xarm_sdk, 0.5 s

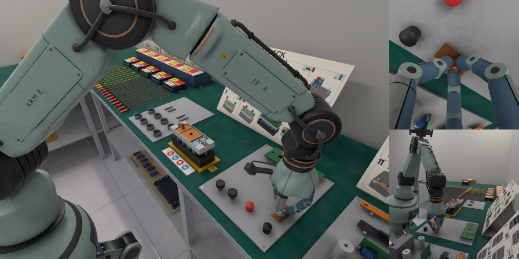R 423 -351 25, 0 1 -100, 99 14 0, 5, tips 0 -10 147, 9 5 147, -10 5 147. Base. Camera 73 -491 490, 48 67 -57, 79 -62 -5
arm.set_servo_cartesian([422.7, -351.0, 24.6, -179.9, -0.3, 98.1])
arm.set_gripper_position(32)
arm.move_thumb(0.0, -10.3, 146.7)
arm.move_index(9.3, 5.5, 146.9)
arm.move_middle(-9.5, 5.3, 146.8)
base.move(0.0, 0.0, 0.0)

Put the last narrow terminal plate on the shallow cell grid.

arm.set_servo_cartesian([421.4, -332.1, 112.1, -179.8, 0.2, 98.6])
arm.set_gripper_position(0)
arm.move_thumb(0.0, -4.9, 144.3)
arm.move_index(2.1, 1.0, 142.7)
arm.move_middle(-2.8, 1.5, 143.2)
